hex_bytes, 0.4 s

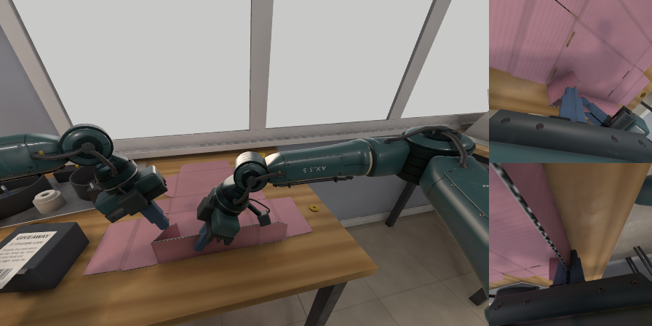R -100 357 261, -53 84 -11, 21 0 -98, 3. L -182 316 283, 33 94 7, 83 -33 45, 0. Base. Head -12 30. Camera 1202, 0 50 87, 100 0 0

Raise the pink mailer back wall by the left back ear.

800800800800800800FFFB706F067C6687CD92D8F8800800800800800
